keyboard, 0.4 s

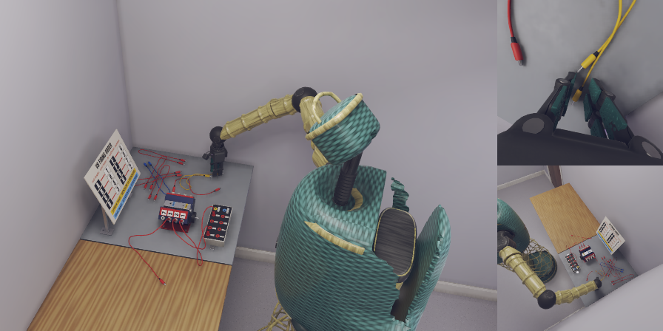R -45 1503 1717, -1 100 0, -35 -1 94, 26. Base. Camera 1534, 5 65 76, 100 -8 0

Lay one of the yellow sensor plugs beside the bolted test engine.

> f4 w1 k1
